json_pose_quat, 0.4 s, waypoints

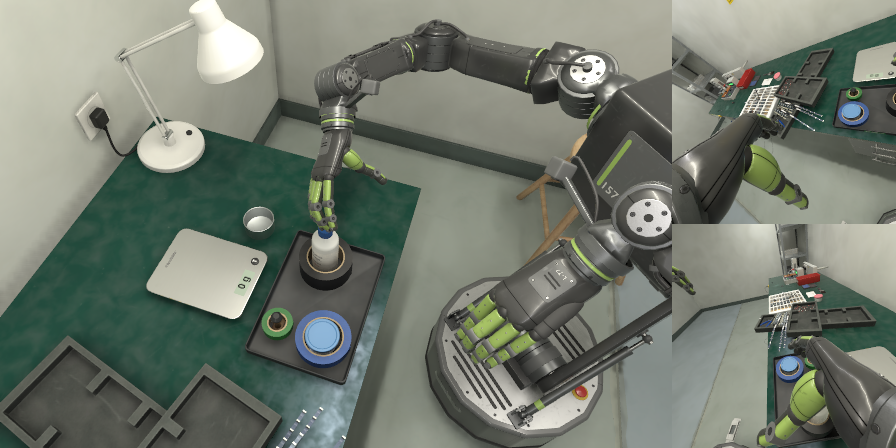R 494 -240 246, -26 67 -69, 93 37 1, 96, tips 16 -24 116, 21 117 118, 4 118 119, -13 118 115, -28 115 94. L 458 78 360, 0 0 -100, -100 0 0, 96, tips 15 12 123, 21 -106 124, 4 -106 125, -13 -107 122, -28 -104 102. Camera 780 202 955, -27 -49 -83, -90 44 3
{"right": {"position": [0.494, -0.240, 0.246], "rotation": [0.324, -0.516, -0.761, -0.224], "gripper": 0.096, "thumb": [0.016, -0.024, 0.116], "index": [0.021, 0.117, 0.118], "middle": [0.004, 0.118, 0.119], "ring": [-0.013, 0.118, 0.115], "little": [-0.028, 0.115, 0.094]}, "left": {"position": [0.458, 0.078, 0.360], "rotation": [0.000, 0.707, -0.707, -0.001], "gripper": 0.096, "thumb": [0.015, 0.012, 0.123], "index": [0.021, -0.106, 0.124], "middle": [0.004, -0.106, 0.125], "ring": [-0.013, -0.107, 0.122], "little": [-0.028, -0.104, 0.102]}}

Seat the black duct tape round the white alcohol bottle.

{"done": true}
